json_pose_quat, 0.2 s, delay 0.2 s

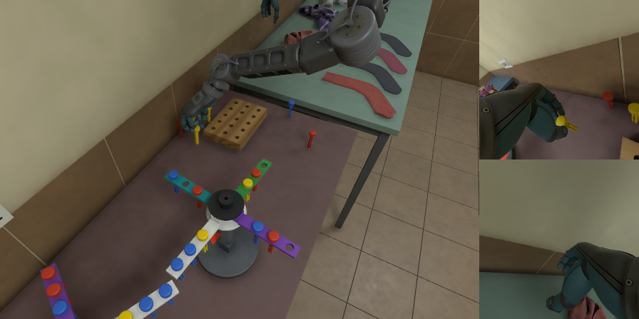R 282 -209 248, 0 1 -100, 57 -82 0, 60, tips 15 9 124, 21 84 125, 4 84 125, -12 85 122. L 532 420 145, 0 0 -100, -89 -46 0, 19, tips 15 -29 124, 24 -63 125, 7 -63 125, -10 -42 57. Base. Camera 369 1155 797, 2 -67 -74, -100 -4 2
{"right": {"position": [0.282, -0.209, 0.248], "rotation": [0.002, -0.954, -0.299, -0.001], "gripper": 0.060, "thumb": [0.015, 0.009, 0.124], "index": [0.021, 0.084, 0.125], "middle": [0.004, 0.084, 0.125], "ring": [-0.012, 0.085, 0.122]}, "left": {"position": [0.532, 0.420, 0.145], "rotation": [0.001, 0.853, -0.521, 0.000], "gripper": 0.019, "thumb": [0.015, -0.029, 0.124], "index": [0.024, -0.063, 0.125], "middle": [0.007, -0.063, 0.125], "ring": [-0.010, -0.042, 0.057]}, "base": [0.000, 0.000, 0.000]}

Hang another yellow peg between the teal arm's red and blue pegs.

{"right": {"position": [0.282, -0.210, 0.248], "rotation": [0.002, -0.954, -0.299, 0.000], "middle": [0.004, 0.085, 0.125], "ring": [-0.013, 0.085, 0.122]}, "left": {"position": [0.523, 0.504, 0.209], "rotation": [0.000, 0.873, -0.488, 0.000], "gripper": 0.004, "thumb": [0.016, -0.037, 0.122], "index": [0.024, -0.061, 0.124], "middle": [0.006, -0.059, 0.123]}}
